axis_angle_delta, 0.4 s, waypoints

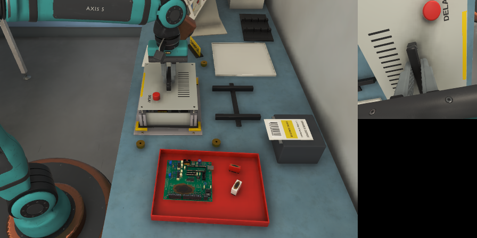R 466 281 97, 0 0 -100, -99 -11 0, 13. Camera 582 -466 671, -8 70 -70, 99 11 0

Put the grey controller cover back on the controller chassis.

position: 0.0 0.1 -1.2; gripper: 0.0
